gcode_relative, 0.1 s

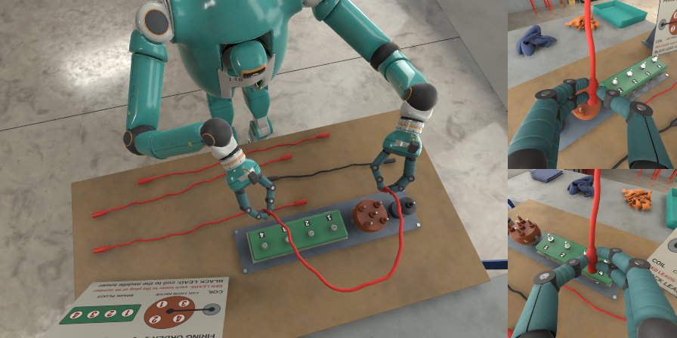R 607 -109 228, 78 27 -56, 37 -93 8, 8, tips 0 -13 144, 12 13 146, -12 12 146. L 654 215 236, 68 -49 -54, -61 -79 -6, 9, tips 0 14 144, 12 -12 146, -12 -11 146. Base. Camera 738 -191 951, -32 12 -94, 33 94 1

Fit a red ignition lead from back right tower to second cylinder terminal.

T1 G91 G1 X11.7 Y18.6 Z-6.5 A1.7 B-2.8 C-2.1 S0.0
T1 M100 (thumb) 0.0 3.0 -3.0
T1 M100 (index) 0.0 -3.0 -2.0
T1 M100 (middle) 0.0 -2.0 -2.0
T2 G91 G1 X9.9 Y-2.8 Z-6.0 A-2.6 B-2.4 C2.0 S0.0
T2 M100 (thumb) 0.0 -1.6 -1.8
T2 M100 (index) 0.0 1.9 -1.9
T2 M100 (middle) 0.0 1.0 -0.9
